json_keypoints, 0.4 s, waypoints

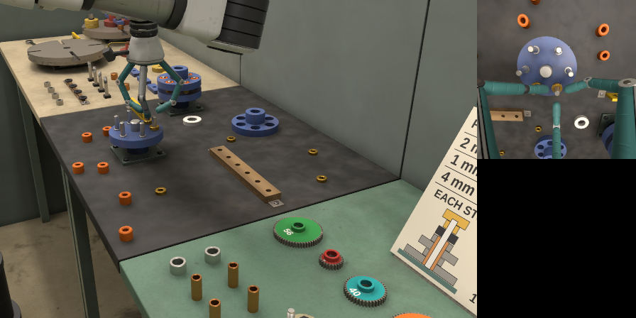R 464 29 61, 0 0 -100, 70 71 0, 32, tips 0 -22 167, 19 11 168, -19 11 167. Base. Camera -199 -910 524, 64 63 -44, 70 -71 1
{"arm": {"points": [463.8, 29.1, 180.9, 445.7, 10.9, 60.8, 481.9, 47.7, 60.9], "thumb": [0.0, -22.4, 167.2], "index": [19.2, 11.0, 167.6], "middle": [-19.1, 11.0, 167.4]}, "base": [0.0, 0.0, 0.000]}

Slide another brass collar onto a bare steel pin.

{"arm": {"points": [547.5, -27.4, 166.8, 543.9, -52.7, 46.8, 551.5, -1.5, 46.9], "thumb": [0.0, -22.6, 167.3], "index": [18.5, 10.8, 167.2], "middle": [-18.4, 10.6, 167.4]}, "base": [0.0, -0.6, 0.000]}
